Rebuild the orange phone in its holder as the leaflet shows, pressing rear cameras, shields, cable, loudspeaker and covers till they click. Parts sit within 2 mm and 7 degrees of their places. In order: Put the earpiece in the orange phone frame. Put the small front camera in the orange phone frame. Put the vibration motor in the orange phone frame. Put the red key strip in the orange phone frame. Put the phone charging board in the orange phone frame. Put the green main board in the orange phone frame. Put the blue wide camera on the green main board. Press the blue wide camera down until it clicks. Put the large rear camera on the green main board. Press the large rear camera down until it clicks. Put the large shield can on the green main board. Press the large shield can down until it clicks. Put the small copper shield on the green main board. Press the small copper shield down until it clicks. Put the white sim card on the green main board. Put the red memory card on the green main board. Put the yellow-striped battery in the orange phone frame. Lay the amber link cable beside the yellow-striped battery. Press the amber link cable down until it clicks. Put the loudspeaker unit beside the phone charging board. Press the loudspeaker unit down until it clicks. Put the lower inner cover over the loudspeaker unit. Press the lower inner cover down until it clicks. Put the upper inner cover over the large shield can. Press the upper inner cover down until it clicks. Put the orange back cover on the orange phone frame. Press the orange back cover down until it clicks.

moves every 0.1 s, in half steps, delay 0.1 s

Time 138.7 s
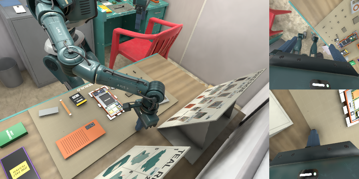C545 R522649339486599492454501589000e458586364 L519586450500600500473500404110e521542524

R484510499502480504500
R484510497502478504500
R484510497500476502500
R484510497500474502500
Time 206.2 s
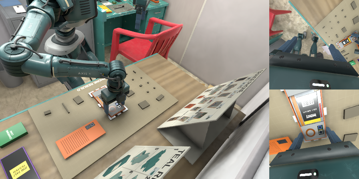C545 R497646362499600501576500565077e423579353 L519586450500600501473500404110e521542524

R498498502498500500500
R500500502498500500497
hold
R500500500500500500497
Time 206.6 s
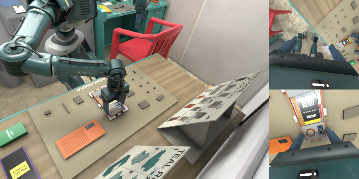C545 R496645362499600500576501565074e423579353 L519586450500600501473500404110e521542524

hold
R500500500500500500497
hold
R500500500500500500497
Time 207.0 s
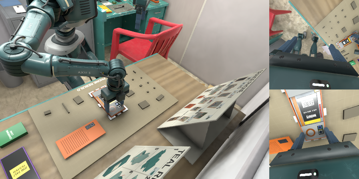C545 R496645363499600500576501565068e423579353 L519586450500600501473500404110e521542524

hold
R500500500500500500497
hold
R500500500500500500497
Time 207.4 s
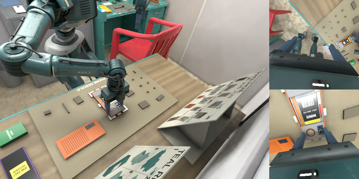C545 R496645363499600500576501565062e423579353 L519586450500600501473500404110e521542524

hold
R500500500500500500497
hold
R500500500500500500497
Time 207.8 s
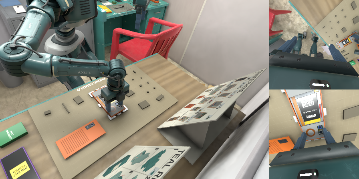C545 R496645363499600500576501565056e423579353 L519586450500600501473500404110e521542524

hold
R500500500500500500497
hold
R500500500500500500497
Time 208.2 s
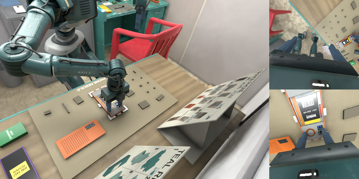C545 R496645363499600500576501565050e423579353 L519586450500600501473500404110e521542524

hold
R500500500500500500497
hold
R500500500500500500497
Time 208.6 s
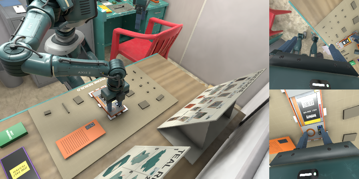C545 R496645363499600500576501565044e423579353 L519586450500600501473500404110e521542524

hold
R500500500500500500497
hold
R500500500500500500497
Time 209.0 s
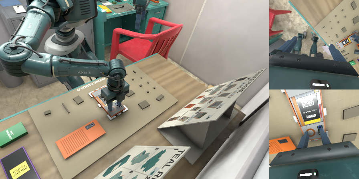C545 R496645363499600500576501565038e423579353 L519586450500600501473500404110e521542524

hold
R500500500500500500497
hold
R500500500500500500497
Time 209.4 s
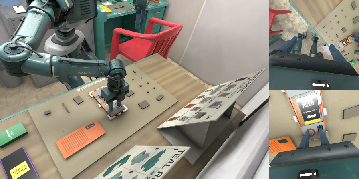C545 R496645363499600500576501565032e423579353 L519586450500600501473500404110e521542524

hold
R500500500500500500497
R500504500
R500508500
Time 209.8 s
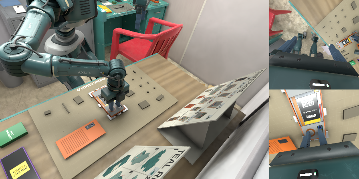C545 R496645363499600500576501565026e423579353 L519586450500600501473500404110e521542524

R500512500
R500514500
R500520500
R500524498
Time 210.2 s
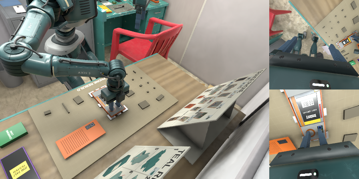C545 R496646363500600500576501565026e423579353 L519585450500600500473500404110e521542524

R500526498
hold
R500524500
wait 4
R500510500
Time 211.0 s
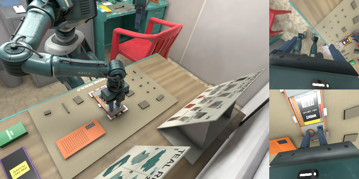C545 R496646362499600499576501565026e423580353 L519585450500600500473500404110e521542524

R500498498
R496486496500506500500
R490478488500514498540
R479482473500534498540
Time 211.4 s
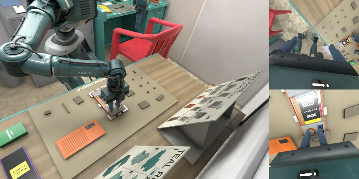C545 R496645362499600499578501562026e423579353 L520586450500600501474500404110e521542524

R466490455500554500540
R452498440500572500540
R444500432500584500540
R440500428500590500532
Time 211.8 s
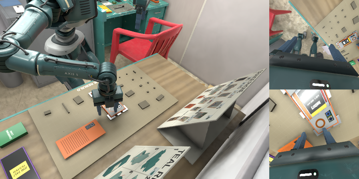C545 R488643351499600499597501524061e415576353 L519585450500600500473500404110e521542524

R442500426500590500500
R440500426500590502500
R442500428500588500500
R448502436500580500500
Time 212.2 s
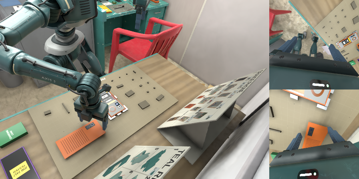C545 R475643336499600500591501459089e406572354 L519586450500600500473500404110e521542524

R458504447500566500500
R471510465500542500500
R485514481500522500500
R494514494500510500500
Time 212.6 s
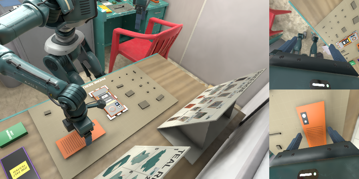C545 R467644326499600500566501425089e401569355 L519586450500600501473500404110e521542524

R498512498
hold
hold
hold
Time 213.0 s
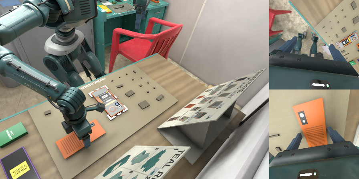C545 R467646326499600500565501424089e401569355 L519586450500600501473500404110e521542524

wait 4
R502504500
R502508500
R502510500500500502500
R500508500
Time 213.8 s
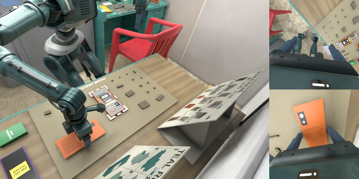C545 R467647326499600500565501424089e402570355 L519586450500600501473500404110e521542524

hold
R500502500
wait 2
R500500500500500500495
hold
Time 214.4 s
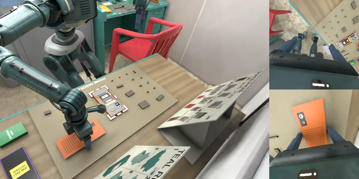C545 R467648326498600500565501424089e402570354 L519586450500600501473500404110e521542524

R500500500500500500495
hold
R500500500500500500495
hold
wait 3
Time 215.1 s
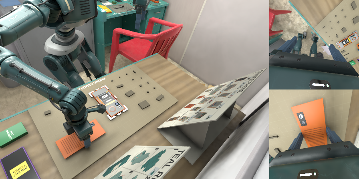C545 R467648326498600500565501424079e402570354 L519586450500600501473500404110e521542524

hold
R500488500
R500478502500502500500
R502476506500506500500
R506482514500514500500
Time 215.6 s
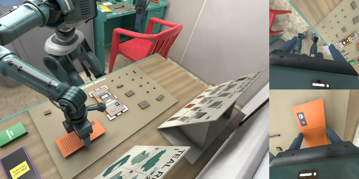C545 R467644326498600500563501423079e401569355 L519586450500600501473500404110e521542524

R517488535500534500500
R526494557500554500500
R535496577500572500500
R539498587502584500500
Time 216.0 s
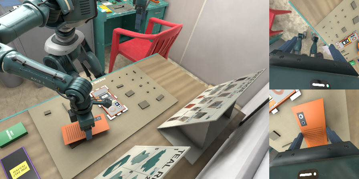C545 R471643335498600500539500408079e402569355 L519586450500600501473500404110e521542524

R541500591502590500500
R541500593502592500500
R541500593500592500500
R541500591500590500500
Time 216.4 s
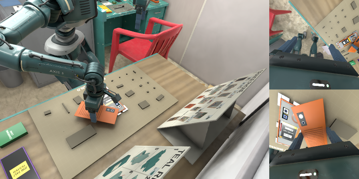C545 R480642354499600500475500403079e406572354 L519586450500600501473501404110e521542524

R537502583502580500500e544516493
R530502569502568500500
R521506545500546500500
R509514524500524500500
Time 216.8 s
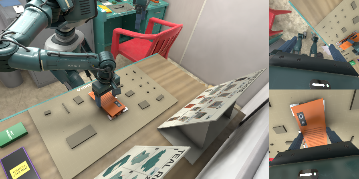C545 R487643371499600501428500430079e415576353 L519586450500600501473500404110e521542524

R504514510502510500500
R502510502
hold
hold
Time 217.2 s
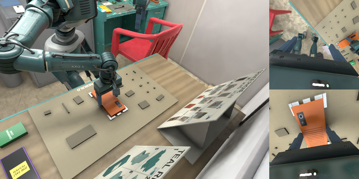C545 R488645373499600501424500435079e417577353 L519586450500600501473500404110e521542524

R500500500
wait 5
R498502498498500500500
hold
R500504500
hold
